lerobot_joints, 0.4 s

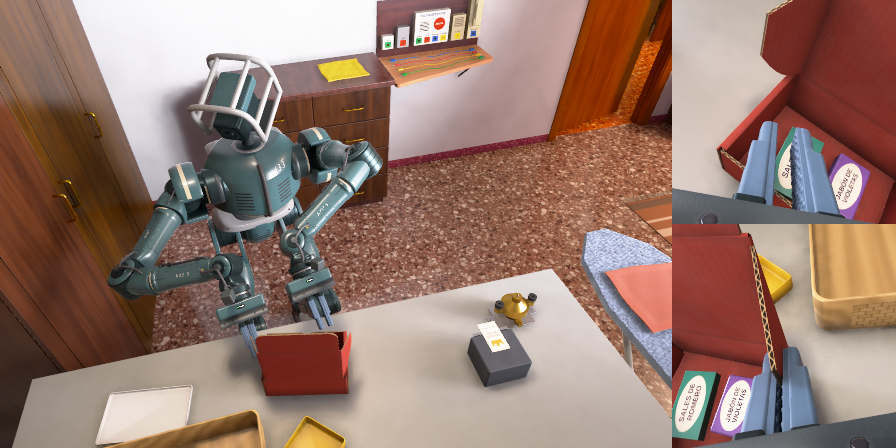R joints 77 42 -64 104 40 -79 57, 618 -190 922, 80 0 -61, -1 -100 -2, 2. L joints 118 5 -117 85 64 -63 94, 618 -16 924, 79 3 -61, 4 -100 0, 12. Torso joints 225. Base. Camera 1257 -236 1836, -69 29 -66, 42 91 -5
{"right_j1.pos": 77.1, "right_j2.pos": 42.1, "right_j3.pos": -64.5, "right_j4.pos": 103.9, "right_j5.pos": 40.4, "right_j6.pos": -78.5, "right_j7.pos": 57.1, "right_grip.pos": 2, "left_j1.pos": 117.5, "left_j2.pos": 4.9, "left_j3.pos": -116.7, "left_j4.pos": 84.7, "left_j5.pos": 64.4, "left_j6.pos": -63.2, "left_j7.pos": 93.7, "left_grip.pos": 11, "t1.pos": 225.3, "forward.pos": 0.0, "left.pos": 0.0, "turn_left.pos": 0.0}

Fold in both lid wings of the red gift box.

{"right_j1.pos": 77.3, "right_j2.pos": 41.7, "right_j3.pos": -64.8, "right_j4.pos": 103.6, "right_j5.pos": 40.3, "right_j6.pos": -79.3, "right_j7.pos": 56.9, "right_grip.pos": 0, "left_j1.pos": 116.8, "left_j2.pos": 13.8, "left_j3.pos": -116.7, "left_j4.pos": 84.8, "left_j5.pos": 66.6, "left_j6.pos": -46.4, "left_j7.pos": 73.6, "left_grip.pos": 60, "t1.pos": 225.7, "forward.pos": 0.0, "left.pos": 0.2, "turn_left.pos": 0.0}
